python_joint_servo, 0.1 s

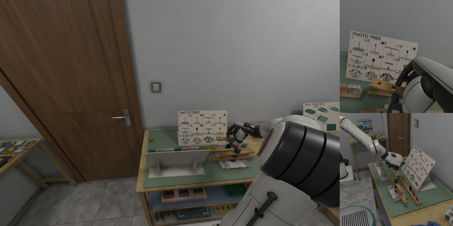R joints 50 10 109 36 59 -73, 532 -287 221, 12 39 -91, 96 -28 0, 9, tips 25 46 154, 26 87 156, 9 64 89, -14 61 80, -31 59 72. Torso joints 527. Base. Camera 30 147 775, 84 -8 -53, -9 -100 0
arm.servo_j([0.875, 0.183, 1.900, 0.630, 1.032, -1.269])
arm.gripper.move(0.009)
arm.move_thumb(0.025, 0.046, 0.154)
arm.move_index(0.026, 0.087, 0.156)
arm.move_middle(0.009, 0.064, 0.089)
arm.move_ring(-0.014, 0.061, 0.080)
arm.move_little(-0.031, 0.059, 0.072)
torso.move(0.527)
base.move(0.000, 0.000, 0.000)

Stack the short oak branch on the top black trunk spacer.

arm.servo_j([0.956, 0.355, 1.671, 0.488, 1.282, -1.457])
arm.gripper.move(0.000)
arm.move_thumb(0.026, 0.061, 0.148)
arm.move_index(0.028, 0.072, 0.149)
arm.move_middle(0.009, 0.063, 0.089)
arm.move_ring(-0.014, 0.061, 0.079)
arm.move_little(-0.030, 0.059, 0.072)
